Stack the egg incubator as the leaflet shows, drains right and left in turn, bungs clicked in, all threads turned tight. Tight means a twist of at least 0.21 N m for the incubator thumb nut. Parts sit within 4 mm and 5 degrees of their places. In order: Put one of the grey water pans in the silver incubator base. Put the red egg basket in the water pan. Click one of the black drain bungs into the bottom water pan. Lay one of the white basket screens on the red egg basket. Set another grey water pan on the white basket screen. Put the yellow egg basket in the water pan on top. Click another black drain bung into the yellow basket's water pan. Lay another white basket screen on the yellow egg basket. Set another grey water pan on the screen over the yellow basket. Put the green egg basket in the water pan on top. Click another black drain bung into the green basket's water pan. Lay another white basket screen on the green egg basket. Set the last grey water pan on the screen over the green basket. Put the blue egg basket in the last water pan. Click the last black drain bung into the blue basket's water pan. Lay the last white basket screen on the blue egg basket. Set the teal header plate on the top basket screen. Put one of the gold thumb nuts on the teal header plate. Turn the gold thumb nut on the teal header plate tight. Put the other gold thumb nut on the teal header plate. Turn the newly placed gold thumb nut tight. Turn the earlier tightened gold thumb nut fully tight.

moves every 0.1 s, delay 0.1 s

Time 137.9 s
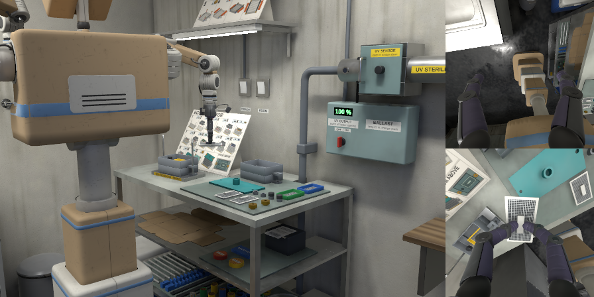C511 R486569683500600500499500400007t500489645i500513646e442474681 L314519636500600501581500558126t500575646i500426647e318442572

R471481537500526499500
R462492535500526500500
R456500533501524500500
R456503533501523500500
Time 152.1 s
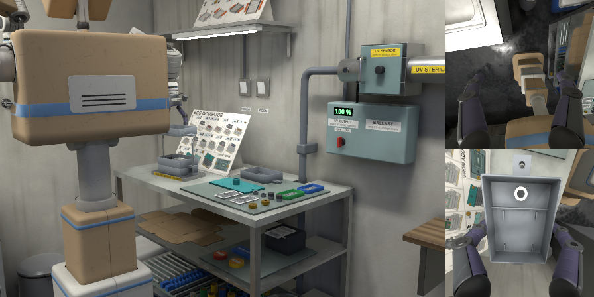C511 R448565716511599491435501424103t500440646i500559647e421473672 L314519635500600501581500558126t500575646i500426647e318442571

hold
R502500496
hold
hold
hold
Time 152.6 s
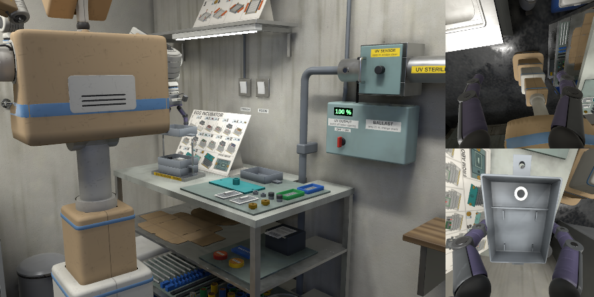C511 R448565717511599491435501424103t500440646i500559647e421473672 L314520636500600501581500558126t500575646i500426647e318442572

R501502494499500500500
R502505493
R501506493499499501500
R501507494
R501507495
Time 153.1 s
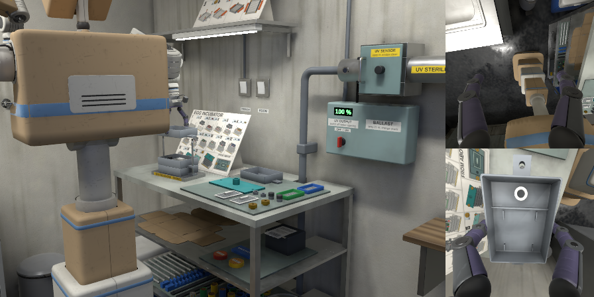C511 R448567716510599490435499424103t500440646i500559647e421475673 L314520636500600501581500558126t500575646i500426647e318442571

R501507496
R501506496
R501505496
R501503495
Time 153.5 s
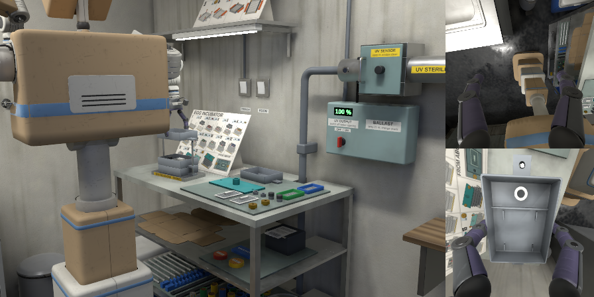C511 R449570716510599490435499424103t500440646i500559647e421476674 L314520636500600501581500558126t500575646i500426647e318442571

hold
hold
hold
R500502496500500499500
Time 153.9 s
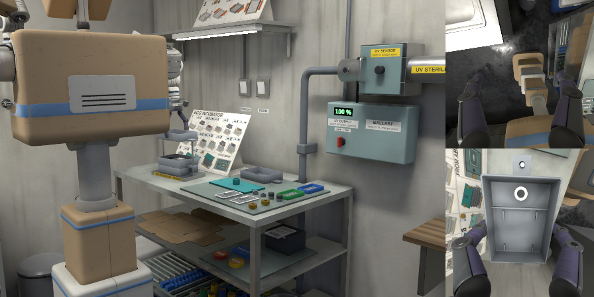C511 R449571716510599490435499424103t500440646i500559647e421477674 L314519636500600501581500558126t500575646i500426647e318442571

R499504496
R499504495
R500504495500500500500
R501505495
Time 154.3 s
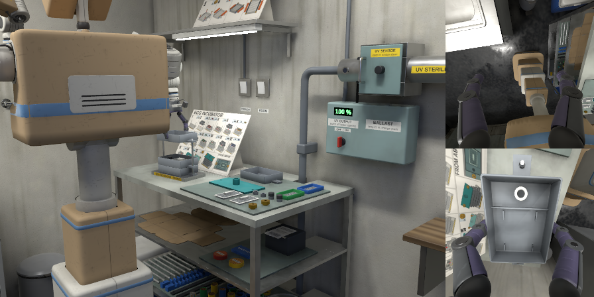C511 R448572716511599490435500424103t500440646i500559647e421478674 L314520636500600501581500558126t500575646i500426647e318442571

R501505496
hold
hold
hold
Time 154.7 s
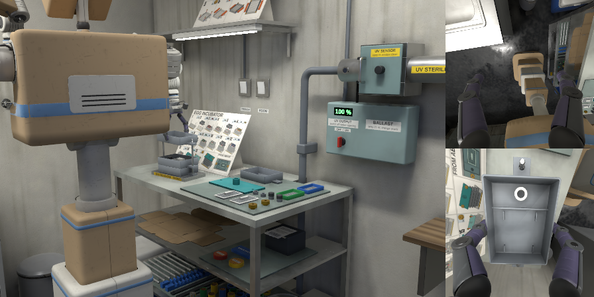C511 R448573716511599491435500424103t500440646i500559647e421479674 L314519635500600501581500558126t500575646i500426647e318442572

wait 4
R500499495
hold
hold
hold
R501508495
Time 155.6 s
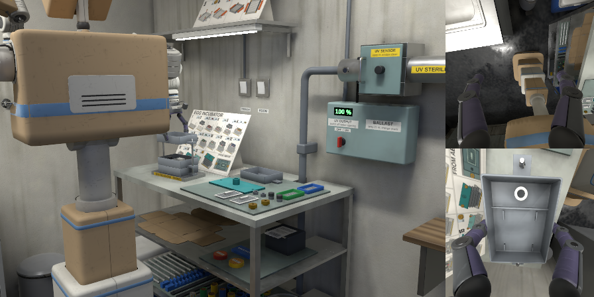C511 R448573716511599491435500424103t500440646i500559647e420479674 L314520636500600501581500558126t500575646i500426647e318442571

R502517495
R501523495
R500525496
R500526495
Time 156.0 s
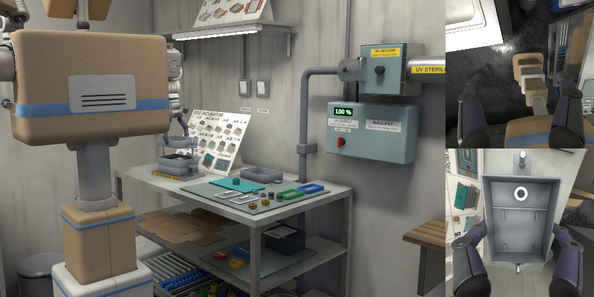C511 R448581716511599490435500424103t500440646i500559647e421485676 L314520636500600501581500558126t500575646i500426647e318442571

R501524495
R501519495
R500514496
hold
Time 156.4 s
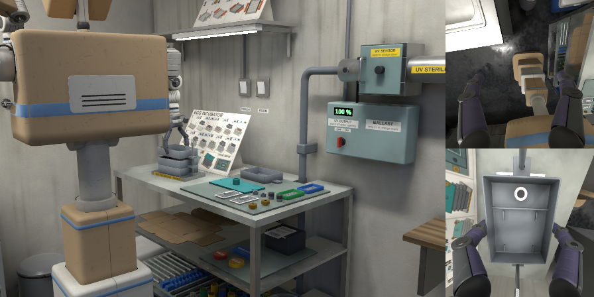C511 R449590715511599490435500424103t500440646i500559647e422490677 L314519636500600501581500558126t500575646i500426647e318442571

R500502496
hold
hold
Rt500518501i500472500
Rt500501500i500500501
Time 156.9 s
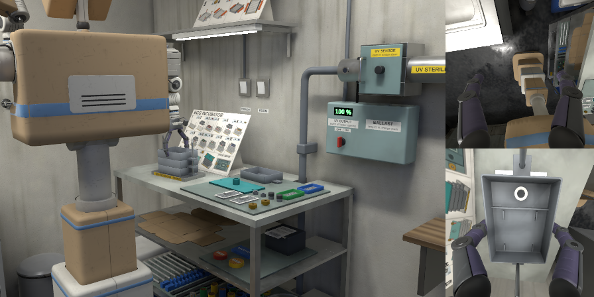C511 R448591716511599491435500424104t500439646i500560647e422491677 L314520636500600501581500558126t500575646i500426647e318442572

Rt500498500i500502500
Rt500496500i500504500
Rt500491500i500507500
Rt500493500i500507500
Rt500497500i500503500
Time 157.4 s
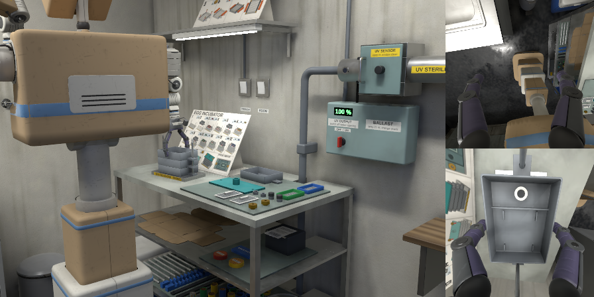C511 R448591716511599491435500424117t500432646i500566647e422491677 L314520636500600501581500558126t500575646i500426647e318442572

hold
R500494495
R500482495
R501467496
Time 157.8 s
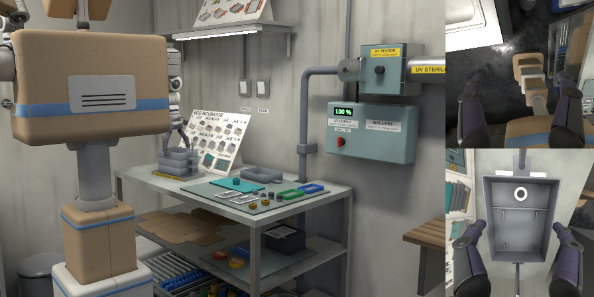C511 R448590715511599491435500424120t500431646i500568647e422490677 L314520636500600501581500558126t500575646i500426647e318442572

R501454496
R507451490500498501500
R518458481500494501500e503475495
R531472472500489501500
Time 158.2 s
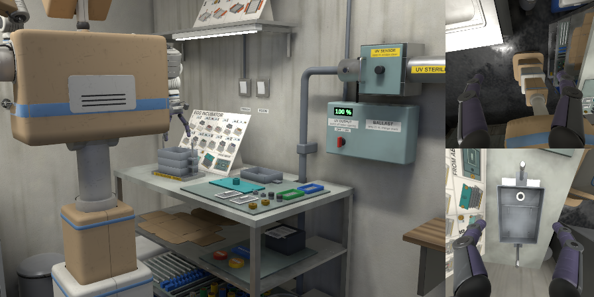C511 R451570713511599492437501422119t500431646i500567647e420476672 L314520635500600501581500558126t500575646i500426647e318442572

R540488464500485501500
R545501461500484501500
R546506461500484501500
R546509461500484501500
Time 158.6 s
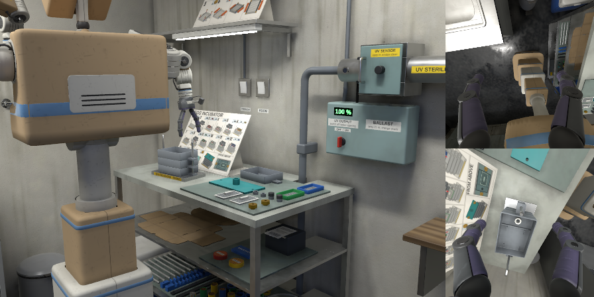C511 R469568699510599496456501410119t500431646i500567647e422476674 L314520636500600501581500558126t500575646i500426647e318442572

R545511461500483501500
R545513461500483501500
R545514463500483501500
R546516462500483501500
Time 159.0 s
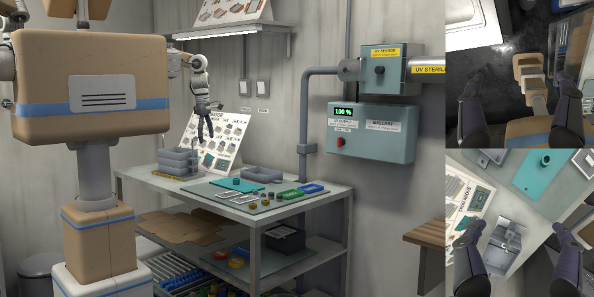C511 R487573684509600498478500402119t500431646i500567647e435482681 L314520636500600501581500558126t500575646i500426647e317442572

R546516462500483502500e544516512
R545515462500483502500e545514508
R545515462500483501500
R545515462500483501500
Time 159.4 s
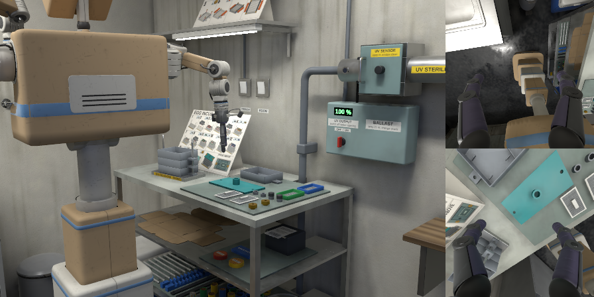C511 R506580669507600500502500400119t500431646i500567647e461488685 L314520636500600501581500558126t500575646i500426647e318442572

R544514463500484501500e548506493
R546515462500484501500e548504489
R545515463500484501500
R544516462499484501500
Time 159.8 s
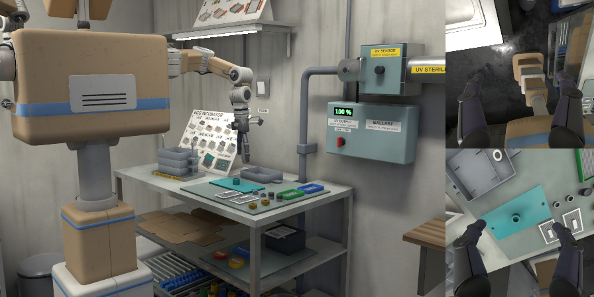C511 R525586655504600501525500403119t500431646i500567647e488493678 L314520635500600501581500558126t500575646i500426647e317442572

R544515463499484501500
R544515463500484501500
R544515464500484501500
R544516464499484501500
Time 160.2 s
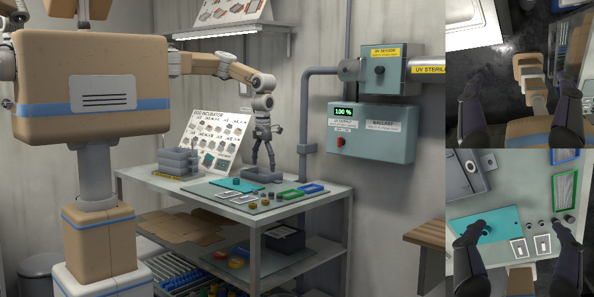C511 R543593640501600501547500412119t500431646i500567647e508498664 L314520636500600501581500558126t500575646i500426647e317442572

R543517466499484501500
R537518470500486500500
R528520478500490500500
R517517487500494499500
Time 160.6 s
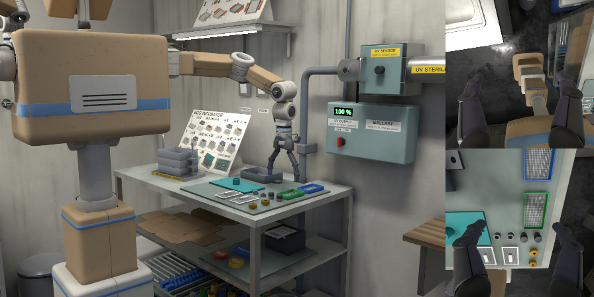C511 R558600628499600500563500423119t500431646i500567647e521501645 L314519635500600501581500558126t500575646i500426647e317442572

R507509496
hold
hold
hold
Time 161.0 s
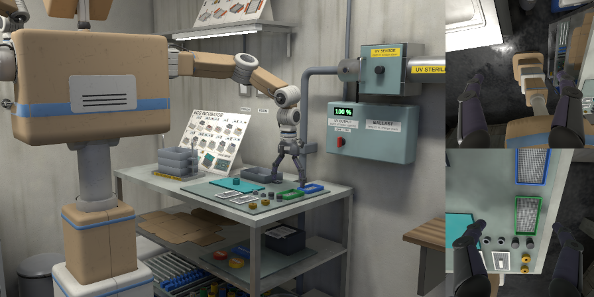C511 R559602627500600500565500424119t500431646i500567647e522502643 L314520636500600501581500558126t500575646i500426647e317442572

Rt500509502i500490500
Rt500526505
Rt500527505
Rt500522502
Rt500512500
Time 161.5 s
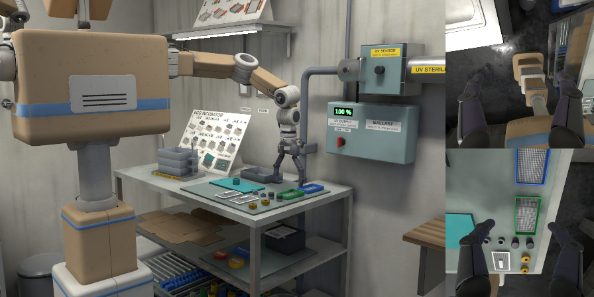C511 R559602627501600500565500424086t500455651i500558647e522502643 L314520636500600501581500558126t500575646i500426647e317442572

Rt500508499
Rt500507498
Rt500508497
Rt500508496
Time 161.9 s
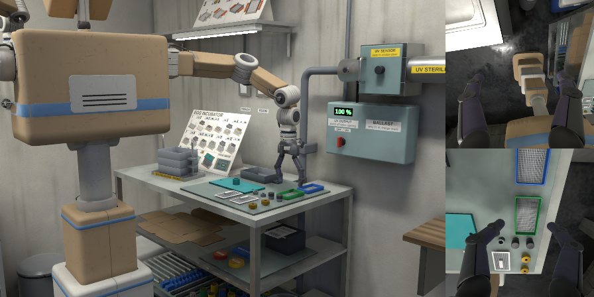C511 R559602627501600500565500424074t500467649i500558647e522502643 L314520636500600501581500558126t500575646i500426647e317442572

hold
hold
hold
R500510498
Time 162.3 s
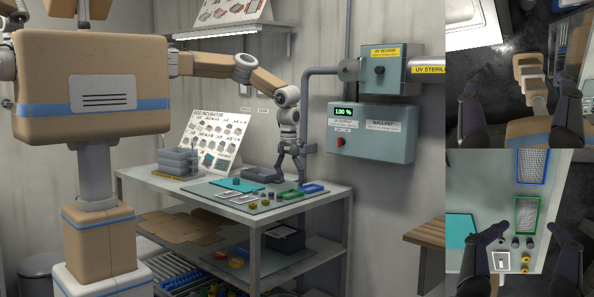C511 R559602627501600500565500424068t500474646i500558647e522502643 L314520636500600501581500558126t500575646i500426647e317442572

R500520497500500501500
R500523497
R501520498
R501512499
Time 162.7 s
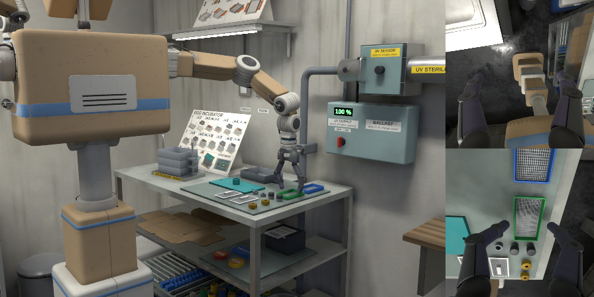C511 R559610626499600500565500424067t500474646i500558647e524505639 L314519635500600501581500558126t500575646i500426647e317442572

hold
R501501499
hold
Rt500506501i500492500
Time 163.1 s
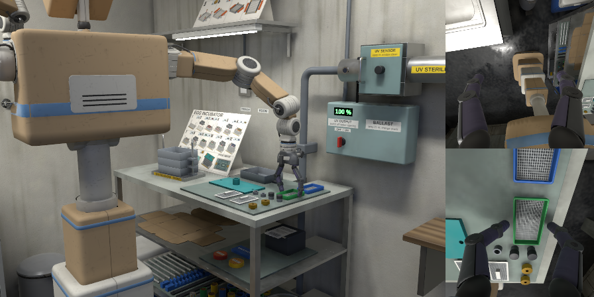C511 R559611627500600500565500424067t500474646i500558647e524505639 L314520636500600501581500558126t500575646i500426647e317442572

Ri500488501
Rt500506500i500488500
Rt500506499i500491499
Rt500506499i500489500
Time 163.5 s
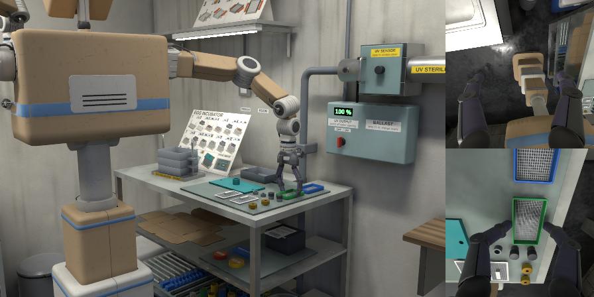C511 R559611627500600500565500424053t500479647i500548647e524505639 L314520636500600501581500558126t500575646i500426647e317442572

Rt500509498i500487499
Rt500510498i500485500
Rt500511496i500485499
Rt500512496
Rt500512495
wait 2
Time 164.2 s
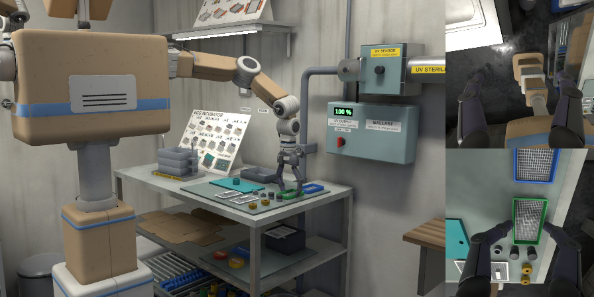C511 R559612627500600500565500424051t500481646i500549647e524505639 L314520636500600501581500558126t500575646i500426647e317442572

hold
hold
R502502499
hold
hold
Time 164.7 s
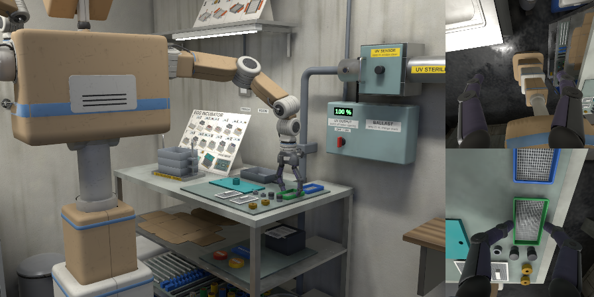C511 R559612627500600500565500424051t500482646i500549646e524505638 L314520635500600501581500558126t500575646i500426647e317442572

hold
R499493501500501500500
R496484503500502500500
R490476508500504500500
R482474514500507500500
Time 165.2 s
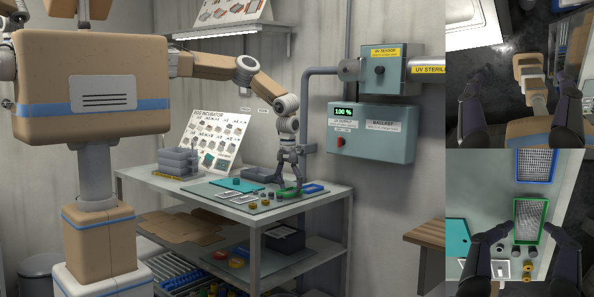C511 R558607628500600499563500423051t500482646i500549646e522502644 L314520636500600501581500558126t500575646i500426647e317442572

R476474519500509500500
R474478521500510500500
R475482520501510501500
R480488514501508501500
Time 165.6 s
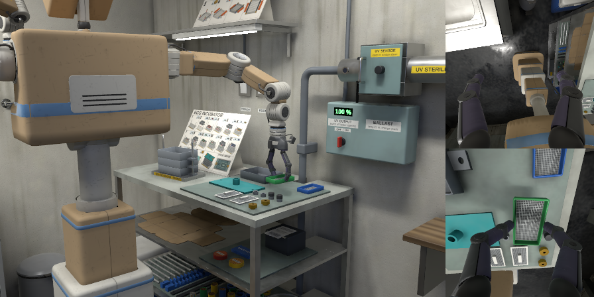C511 R548597636501600499553499415051t500482646i500549646e512498659 L314520636500600501581500558126t500575646i500426647e317442572

R489494508
R496498502
hold
hold
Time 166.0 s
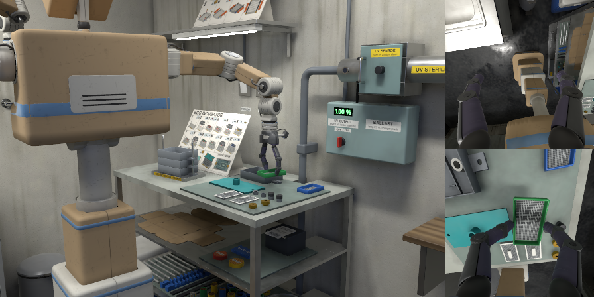C511 R543594640500600500548500412051t500482646i500549646e509498662 L314519635500600501581500558126t500575646i500426647e317442572

R493496505500503500500
R484490512500507500500
R474484520500510500500
R467480525500512501500
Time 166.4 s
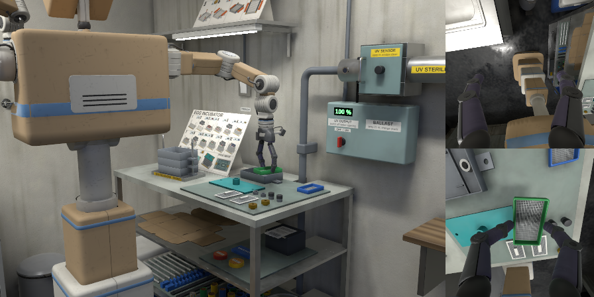C511 R539592643500600500543500410051t500482646i500549646e506497666 L314520636500600501581500558126t500575646i500426647e317442572

R463478528500513501500
R462477529500514501500e443475531
R462476528500514501500e440472526
R462475529500515501500 L501502495
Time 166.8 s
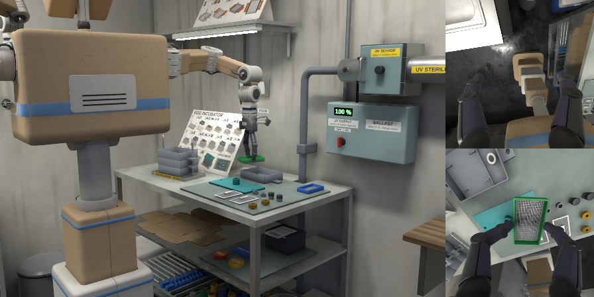C511 R521581657500600500522500402051t500482646i500549646e485488679 L314520636500600501581500558126t500575646i500426647e317442572

R462476529500514501500
R463477529500514500500e436468508
R462477529500514500500e437465501
R462476529500514501500e438471497
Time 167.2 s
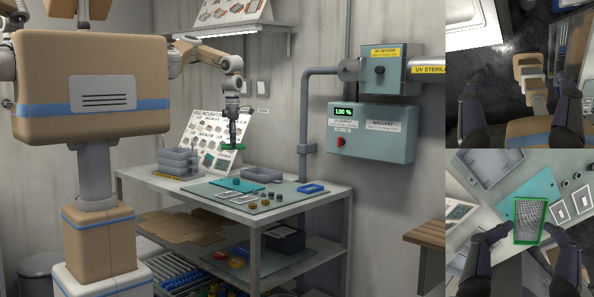C511 R506571670500600500501500400051t500482646i500549646e465475682 L314519636500600501581500558126t500575646i500426647e317442572

R461477529500514501500
R461481529500514501500
R460486530500515501500
R460492531500515500500
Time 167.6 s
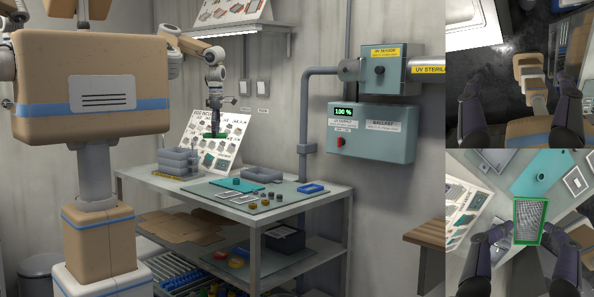C511 R489563683500600500481500402051t500482646i500549646e445468679 L314520636500600501581500558126t500575646i500426647e318442572

R459499532500515500500
R458505533500515501500
R460507533500515501500
R461506534500514500500
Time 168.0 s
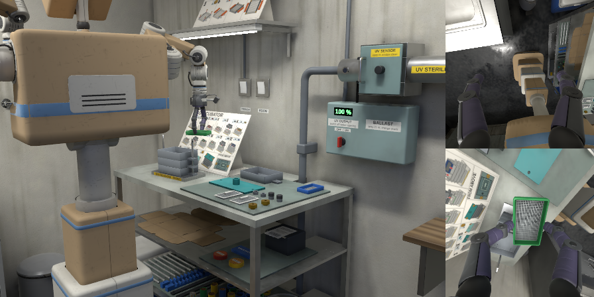C511 R472564698500600499460499408051t500482646i500549646e431468675 L314520636500600501581500558126t500575646i500426647e318442572

R461503536501514500500
R463501536501515501500
R464502536501515501500
R467508534501514500500
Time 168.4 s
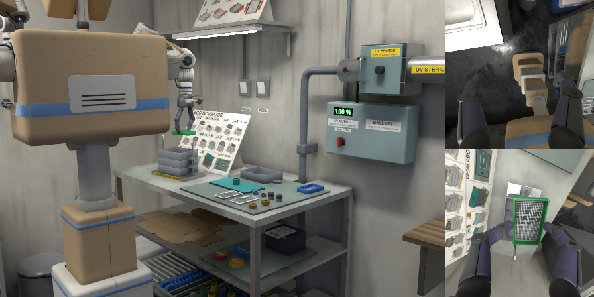C511 R455566714499600499443499418051t500482646i500549646e427469674 L314519636500600501581500558126t500575646i500426647e318442572

R476523524501510500500
R486538512500506501500
R496541502
R501533497
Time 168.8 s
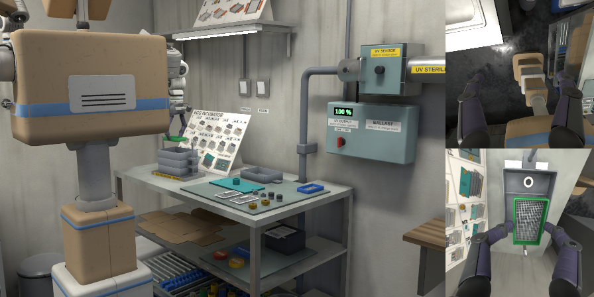C511 R448579722499600499435498424051t500482646i500549646e428478678 L314520636500600501581500558126t500575646i500426647e318442572

R502518495501500500500
hold
hold
hold
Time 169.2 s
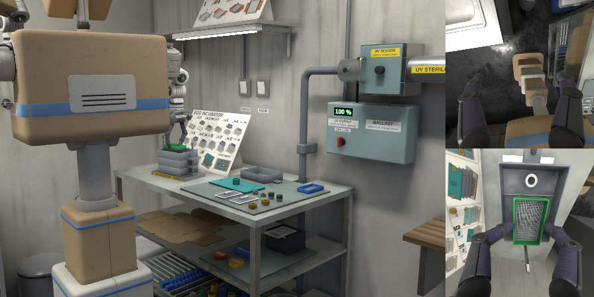C511 R448583722499600500435499424051t500482646i500549646e428482678 L314519635500600501581500558126t500575646i500426647e317442571

R500505496
R499511495501499500500
R499514496
R498512496
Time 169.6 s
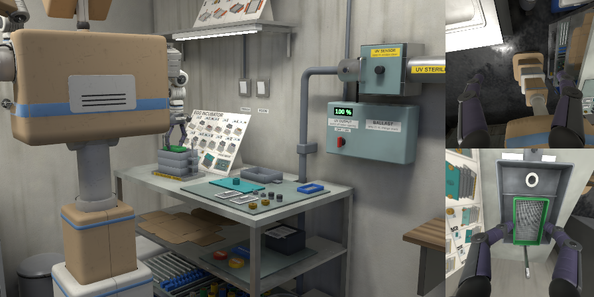C511 R448587722499600500435500424051t500482646i500549646e427484679 L314519636500600501581500558126t500575646i500426647e318442572

R499510497
R499509497
R500506497
R500504496500500500500
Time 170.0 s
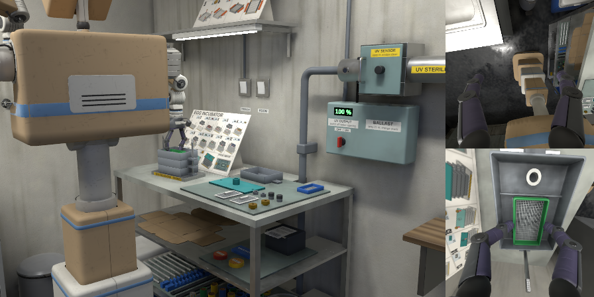C511 R447591722499600501435500424051t500482646i500549646e428487679 L314519636500600501581500558126t500575646i500426647e318442572

R500503496
hold
hold
hold
hold
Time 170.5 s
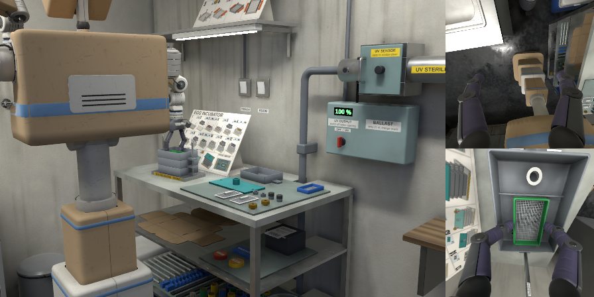C511 R447591722500600501435500424051t500482646i500549646e428488679 L314519636500600501581500558126t500575646i500426647e318442572

hold
R500499495
hold
R499499495
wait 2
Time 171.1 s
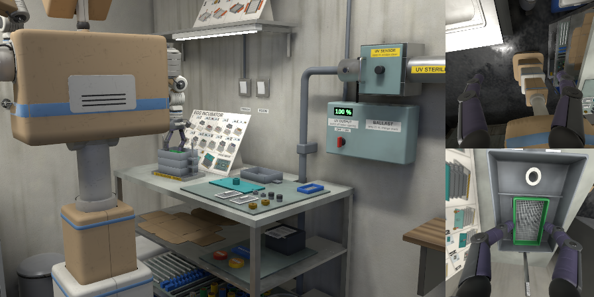C511 R447591722500600501435500424051t500482646i500549646e427487679 L314519636500600501581500558126t500575646i500426647e318442572

Rt500496500i500504500
Rt500494500i500507500
Ri500509500
Rt500496500
Rt500497500
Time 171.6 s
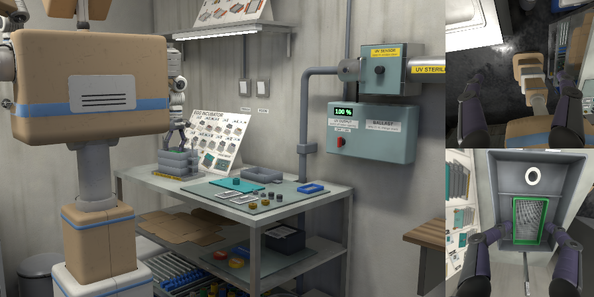C511 R447591722500600501435500424059t500478645i500554647e427487679 L314519636500600501581500558126t500575646i500426647e318442572

Rt500498500i500503499
Rt500499501i500501499
Rt500500501i500500498
Rt500501502i500499498
hold
Rt500501500i500499501
Rt500500499
R501498496t500495499i500491501
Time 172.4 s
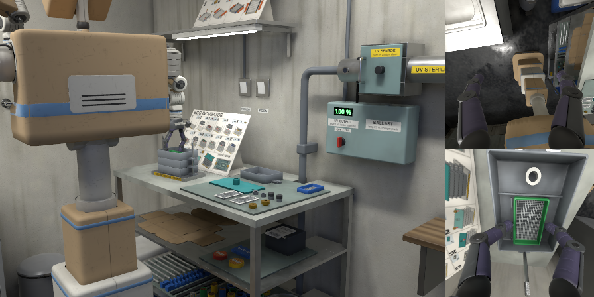C511 R447591722500600501435500424056t500480647i500553646e427487679 L314520636500600501581500558126t500575646i500426647e318442572

R500488496i500486501
R500476496
R500463496i500488500
R502455495i500488500
